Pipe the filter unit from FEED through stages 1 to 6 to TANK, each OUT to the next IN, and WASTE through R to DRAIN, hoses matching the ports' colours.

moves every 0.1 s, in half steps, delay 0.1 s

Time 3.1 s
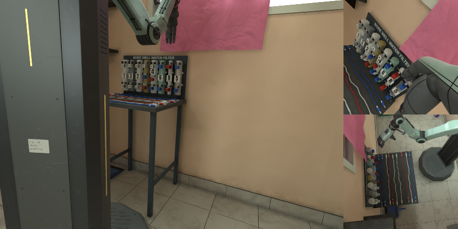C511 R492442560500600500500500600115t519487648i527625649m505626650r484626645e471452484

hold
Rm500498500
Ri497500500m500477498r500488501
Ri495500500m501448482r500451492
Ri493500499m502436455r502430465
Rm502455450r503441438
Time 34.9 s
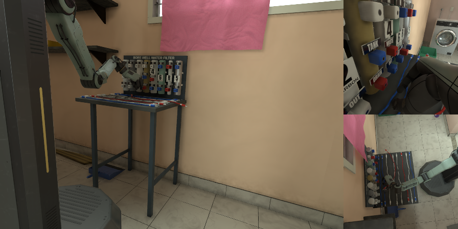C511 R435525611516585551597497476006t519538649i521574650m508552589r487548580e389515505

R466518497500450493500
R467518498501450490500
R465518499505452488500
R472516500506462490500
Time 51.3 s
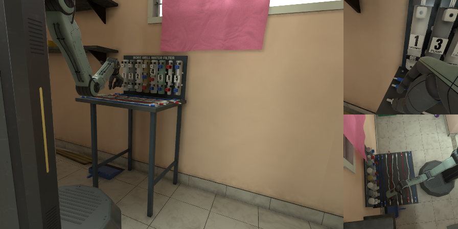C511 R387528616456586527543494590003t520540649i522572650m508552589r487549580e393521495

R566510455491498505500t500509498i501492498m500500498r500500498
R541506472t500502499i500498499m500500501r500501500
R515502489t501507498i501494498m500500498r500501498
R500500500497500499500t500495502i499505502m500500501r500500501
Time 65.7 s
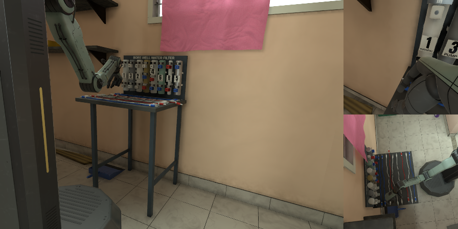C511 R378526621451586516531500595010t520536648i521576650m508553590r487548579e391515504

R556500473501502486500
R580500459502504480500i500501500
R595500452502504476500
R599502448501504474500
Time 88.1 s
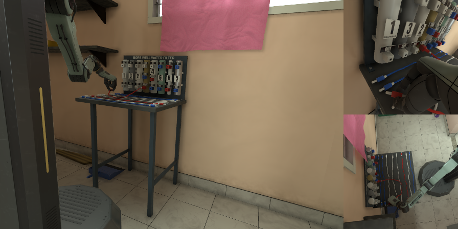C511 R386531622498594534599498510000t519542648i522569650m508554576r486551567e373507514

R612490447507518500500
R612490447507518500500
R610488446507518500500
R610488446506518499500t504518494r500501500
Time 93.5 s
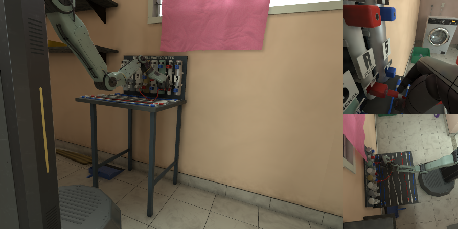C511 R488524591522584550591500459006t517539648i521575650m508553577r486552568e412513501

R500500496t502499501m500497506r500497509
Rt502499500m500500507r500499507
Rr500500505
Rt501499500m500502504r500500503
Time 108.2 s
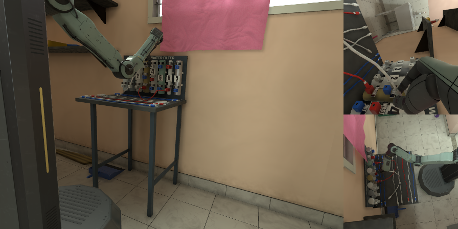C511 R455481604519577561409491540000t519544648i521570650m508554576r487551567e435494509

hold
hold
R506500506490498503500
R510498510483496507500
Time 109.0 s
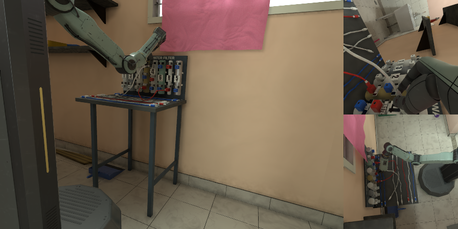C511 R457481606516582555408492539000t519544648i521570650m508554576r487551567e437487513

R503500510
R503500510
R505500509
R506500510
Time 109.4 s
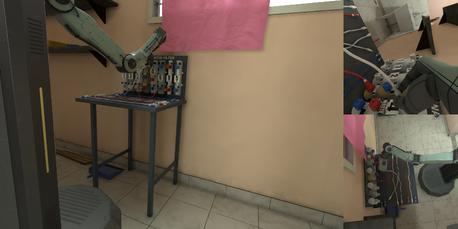C511 R458481608516582555408492539000t520544648i521570650m508554576r487551567e437486514

R508500514
R508502514
R508502509
Rt502517494m500501500r500501500
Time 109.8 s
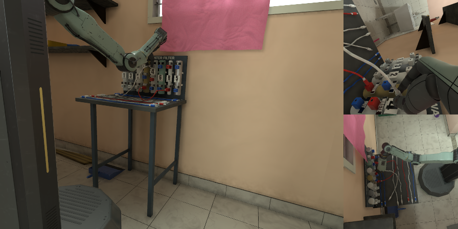C511 R458481609516582555408492539000t520544648i521570650m508554576r487551567e438484515

hold
hold
R505502504t501509498i502490497
Rt499500500i500499500m500499500r500499500
R504502502t500499500i500501500
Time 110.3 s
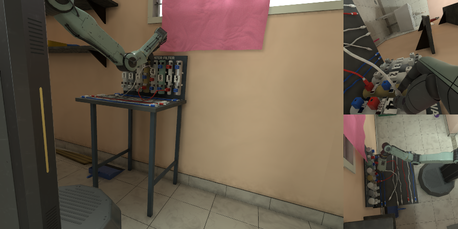C511 R459481609516582555408492539001t520543649i522571651m508554576r487552567e438484515

hold
R502502499t500499499i500500499
R500500496t500499500i500500499
R494500490504500500500t500496500i499503500
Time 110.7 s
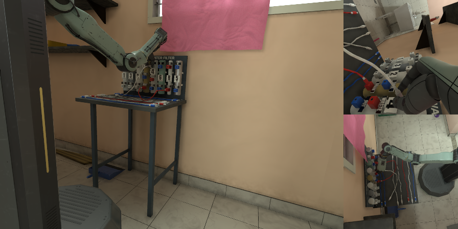C511 R459481609516582555408492539003t520542648i521574650m508553576r487551567e438485514

R488500484510502497500i499503500
R486500480511502496500m500500501r500500501
R486500480511502496500t500498500i500500499m500498504r500498506
R493500488i500499500m500499508
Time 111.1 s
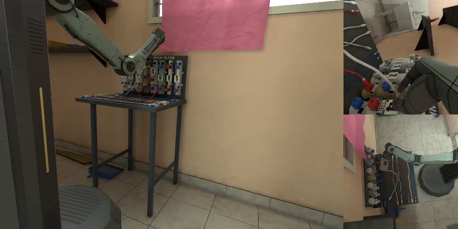C511 R456481606519577561409491540007t520538648i521576650m508553577r487550569e435492510

R498500497502500499500m500499506r500499507
Rr500499507
Rm499500503
Rt499501500i500497500m499501507r500500504
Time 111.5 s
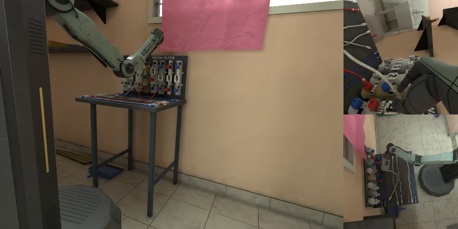C511 R456481605520576562409491540007t520538648i521576650m508552584r487548578e435493510

R499500498t500504500i501494500
R501502497i501494500
Rt500504500i501494500
R501500502t500503500i501494500
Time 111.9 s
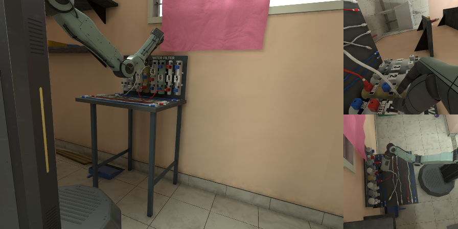C511 R456481605520576562409491540000t520541648i522569651m508553590r487549580e435493510

Rt500503500i501494500
R501500502t500501500i500496500
R502500503t501512497i502486495m500500498r500500498
R503498505t502524491i504474488m500499496r500500496
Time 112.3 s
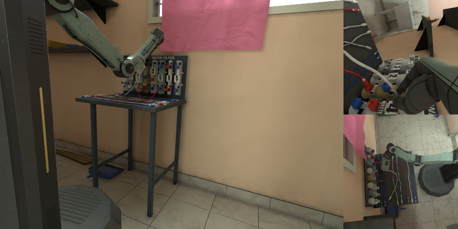C511 R456481605520576562409491540000t520543649i522565651m508553589r487549580e435493510

R503498510t504534486i507465483
R504498511t503533486i506466483m500500496r500500496
R505498513t502532486m501500496r500500497
R508500518m501500496r500500497
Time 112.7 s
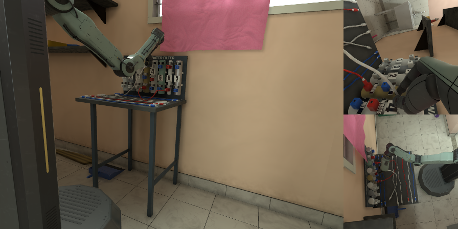C511 R456480606519577561409491540000t521544648i522564651m508552584r487549574e435492510

R511500524m500500496r500501497
R511498526
Rm500500496r500501497
R511502524
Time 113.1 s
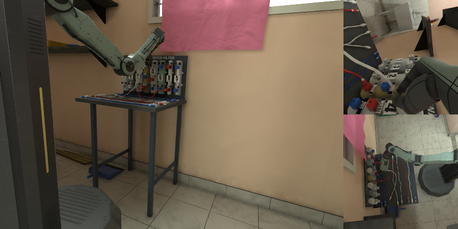C511 R456480607519577561409491539000t522544648i523564651m508552580r487550571e436490511

Rm500501497r500501497
hold
hold
Rm500501499r500501499
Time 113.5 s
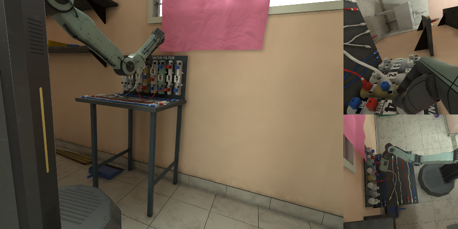C511 R457481607519577561409491539000t522544648i523564651m508553577r487551568e435490511

Rt502535484i507464481
Rt503542479i508458475
R510498517t504543478i509457474
R511498519i509456474
hold
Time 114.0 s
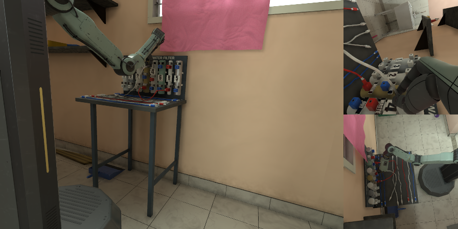C511 R457481608519577561409491540000t522545648i523564651m508554576r487552568e436490512

R510498522
hold
hold
R506498510
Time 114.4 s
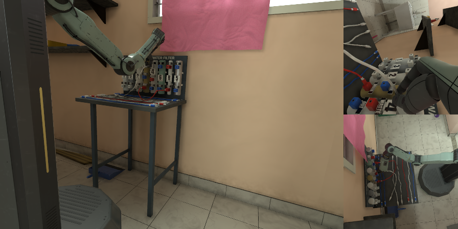C511 R457481608519577561409491539000t523545648i523564651m508554576r487552568e436490512

R503498501
R501498495
R498498492
hold
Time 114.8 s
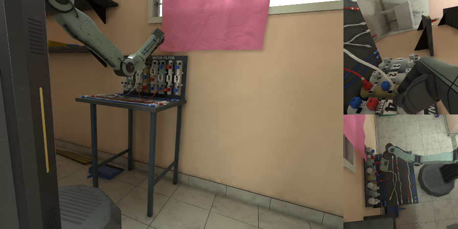C511 R457481607520576562409491540000t521546648i522565651m508554576r487552568e435492511

hold
hold
R497496495t505538481i509458477m500500501r500500501
Rt502522491i504476489m500499506r500498505
R498496492t500502499i501498498m500498509r500497508
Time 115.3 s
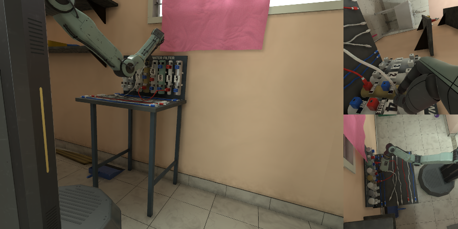C511 R457481607520576562409491540000t520546648i523565651m508554578r487551569e435492510

R497494490t499495501i498507499m500500507r500499507
R495488487t500494501i498507499m500500507r500499507
R492478482t501494501i498506499m500500506
R490466471t500497500i499503500
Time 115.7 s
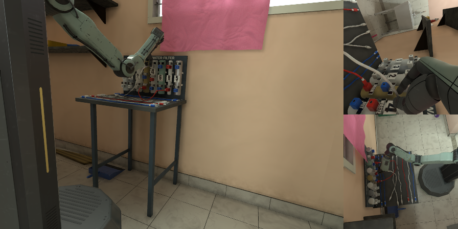C511 R456479604520576562409491540003t519540649i522572650m508553588r487548579e435492510

R484456461498502501500t500499500i499500500r500500501
R469458453492514509500t500501500i500499501
R450470450485526518500
R439496459480536525500
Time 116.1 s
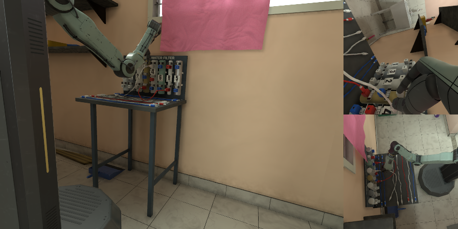C511 R449470594521580556414488550003t520540649i521572651m508553590r487548580e434494509

R435516468479542528500
R435526475480544530500
R437528474483546531500
R439530475487546533500
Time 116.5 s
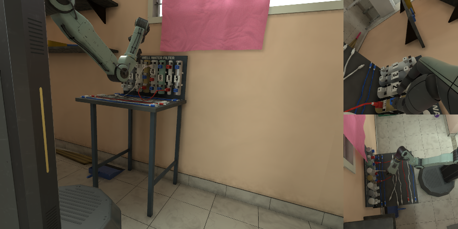C511 R435476587517591537439480577003t520540649i521572651m508553590r487548580e425502508

R443530477488544532500
R446534483489544534500
R449536488492546535500
R453538495494546534500
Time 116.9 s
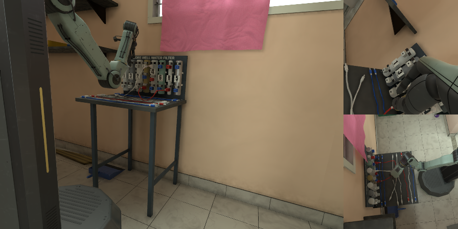C511 R422483583504596527475475594003t520540649i521572651m508553590r487548580e414510503

R457542502494546534500
R458546508497544534500
R460550514498546533500
R464554521497546532500
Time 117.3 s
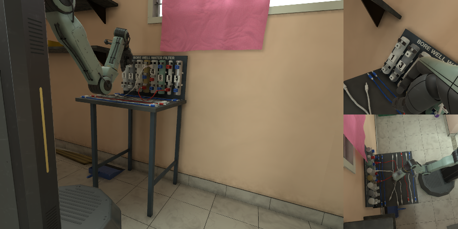C511 R413493584487596525515477596003t520540649i521572651m508553590r487548580e404518496

R464560530499546531500
R466568541501548530500
R466574549502550527500
R465582559504550523500
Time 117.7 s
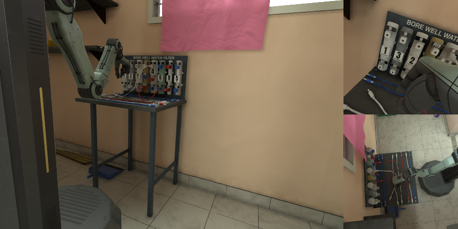C511 R405508593476592532553485583003t520540649i521572651m508553590r487548580e394524490

R463588568507548519500
R462590570511544515500
R464586565513538511500
R476552539510522506500
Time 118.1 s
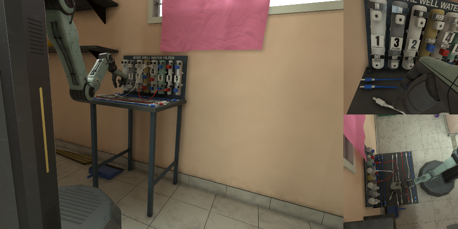C511 R397527608477586545579489561003t520540649i521572651m508553590r487548580e386526486

R492518514
hold
hold
R498520504500502500500t500502500i501497500
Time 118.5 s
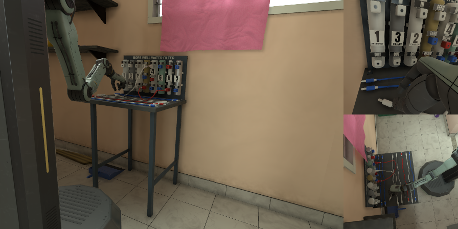C511 R396529610478585548581488558003t520540649i521572651m508553590r487548580e385526486

R496542509t500505499i501494499m500500499
R497546506t501516495i502484494m500500497r500500497
R498536504t500502499i500498499m500500499r500500501
R495520507t499497501i499505501m500500501r500500501
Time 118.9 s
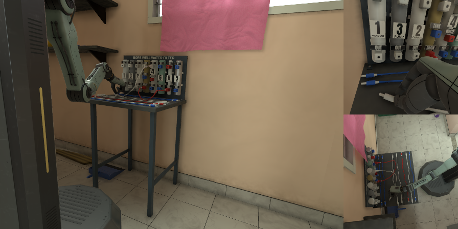C511 R395537611479585548581488557000t520548647i522564648m508553588r487548578e385527484

R491508512
R489502513
R488500511500498500500t501500500i500500501
R476500518500490500500t501506498i501494498m500500497r500500498
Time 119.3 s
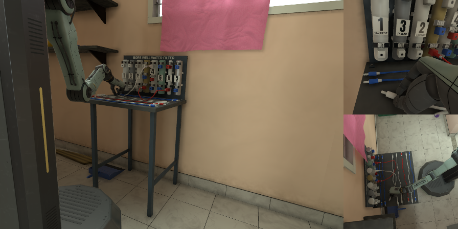C511 R393538614479585548581488558000t519545648i522569650m508553590r487548580e384526486

R464500530500484500500t501512497i502488496m500499496r500500496
R460500535500482500500t501505499i501495498
R460500535500482500500i500499500m500500496r500500496
R460502535500482500500t500499500m500500496r500500497
